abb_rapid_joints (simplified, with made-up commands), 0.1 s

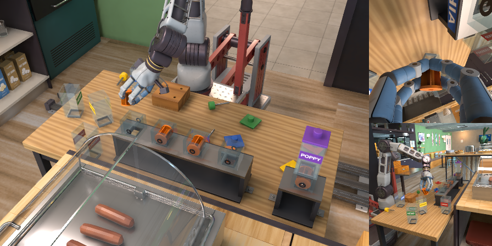R joints -21 7 111 -38 64 44, 794 31 133, 26 -49 -83, 95 -2 31, 0, tips 18 -7 142, 18 4 140, -18 18 146, -18 -18 146. Torso joints 165. Base. Camera 1538 699 865, -65 -40 -65, -52 86 -1
MoveAbsJ [-20.5,6.7,111.0,-38.0,63.5,44.5], v10, fine, tool0;
g_MoveTo 0.0;
Set_thumb [17.9,-6.5,141.6];
Set_index [18.4,4.0,140.2];
Set_middle [-18.4,18.1,146.5];
Set_ring [-18.4,-18.0,146.3];
Set_torso [164.7];
Set_base [0.0,0.0,0.0];

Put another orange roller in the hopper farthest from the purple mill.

MoveAbsJ [-19.2,3.8,111.1,-35.7,60.9,49.8], v150, fine, tool0;
g_MoveTo 6.7;
Set_thumb [18.0,-14.1,144.6];
Set_index [18.4,14.0,144.2];
Set_middle [-18.4,9.6,143.5];
Set_ring [-18.4,-9.5,143.3];
